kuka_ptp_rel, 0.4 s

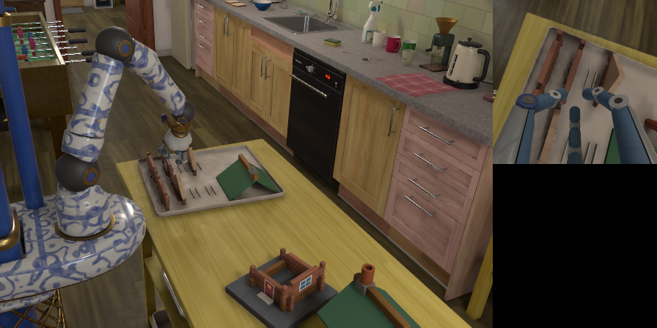R joints -31 22 -7 123 58 36 -10, 405 284 95, 1 51 -86, 97 -20 -11, 28, tips 0 -22 146, 19 11 147, -19 11 146. Torso joints 533. Base. Camera -30 -1207 900, 38 79 -47, 91 -41 4

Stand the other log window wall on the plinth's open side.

PTP_REL {A1 -3.13, A2 3.71, A3 1.78, A4 -3.19, A5 2.98, A6 -0.85, A7 -5.29}
GRIP(27.3)
